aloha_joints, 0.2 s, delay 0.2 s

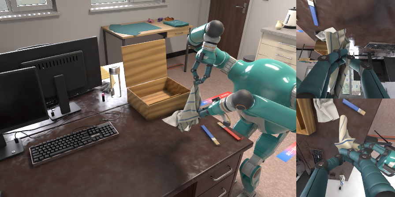R joints 153 47 -77 73 106 -106 -40, 550 -47 357, 25 0 -97, -20 98 -5, 0, tips 0 -3 143, 12 -7 142, -12 5 147. L joints 117 62 -58 81 -56 71 48, 595 37 241, 2 -74 -67, 100 2 2, 0, tips 0 -2 143, 12 -3 147, -12 -4 146. Torso joints 323. Base. Camera 1256 599 810, -48 -72 -51, -83 55 1
[2.034, 1.081, -1.012, 1.420, -0.973, 1.242, 0.830, 0.00, 0.000, -0.002, 0.143, 0.012, -0.003, 0.147, -0.012, -0.004, 0.146, 2.672, 0.822, -1.336, 1.267, 1.852, -1.842, -0.703, 0.00, 0.000, -0.003, 0.143, 0.012, -0.007, 0.142, -0.012, 0.005, 0.147, 0.323, 0.000, 0.000, 0.000]

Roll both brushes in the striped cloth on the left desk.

[2.149, 1.144, -1.083, 1.513, -1.079, 1.287, 0.947, 0.00, 0.000, -0.026, 0.126, 0.012, 0.019, 0.134, -0.012, 0.018, 0.133, 2.641, 0.825, -1.305, 1.289, 1.836, -1.850, -0.951, 0.00, 0.000, 0.019, 0.128, 0.012, -0.019, 0.134, -0.012, -0.018, 0.134, 0.323, 0.000, 0.000, 0.000]
